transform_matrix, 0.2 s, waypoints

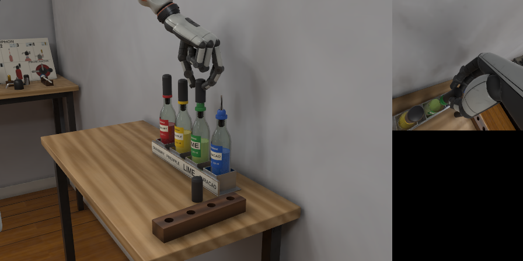R 738 -143 287, 2 1 -100, 61 -79 0, 19, tips 21 45 176, 34 85 178, 8 85 177, -14 61 79, -31 60 72. Base. Camera 91 -1099 507, 53 80 -30, 83 -55 -1
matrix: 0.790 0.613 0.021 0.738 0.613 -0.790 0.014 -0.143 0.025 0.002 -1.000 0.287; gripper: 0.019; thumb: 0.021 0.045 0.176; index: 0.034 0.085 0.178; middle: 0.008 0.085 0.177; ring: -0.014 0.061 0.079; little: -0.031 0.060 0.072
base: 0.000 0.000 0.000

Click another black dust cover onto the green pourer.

matrix: 0.799 0.602 0.005 0.739 0.602 -0.799 0.001 -0.143 0.004 0.002 -1.000 0.270; gripper: 0.005; thumb: 0.025 0.079 0.163; index: 0.031 0.066 0.171; middle: 0.008 0.069 0.170; ring: -0.014 0.062 0.079
base: 0.000 0.000 0.001
